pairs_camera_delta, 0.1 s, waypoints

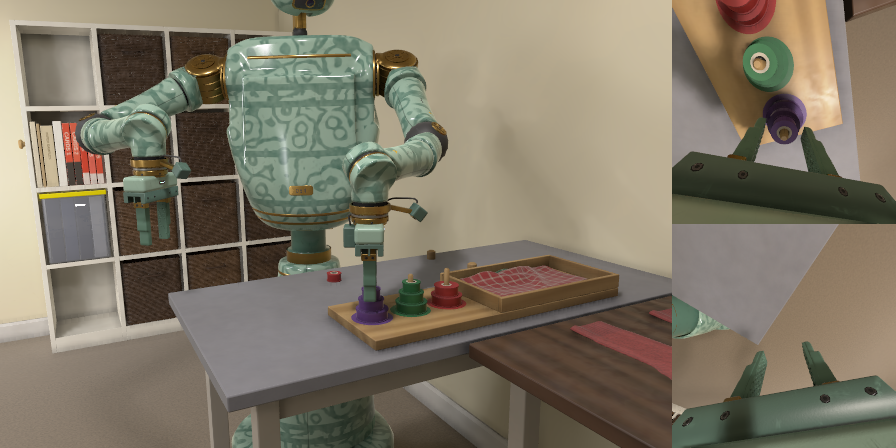R -356 23 1093, 1 98 20, -29 19 -94, 50. L 60 113 969, 2 98 21, -9 21 -97, 50. Base. Camera 1155, -2 -98 -20

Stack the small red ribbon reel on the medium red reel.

R: position x=+1 y=+0 z=-1 rotation rx=-0.2 ry=+0.5 rz=+0.0 | L: position x=+0 y=-15 z=-3 rotation rx=-0.1 ry=-0.6 rz=+0.0 | base forward=+0 left=+0 turn_left=+0.0
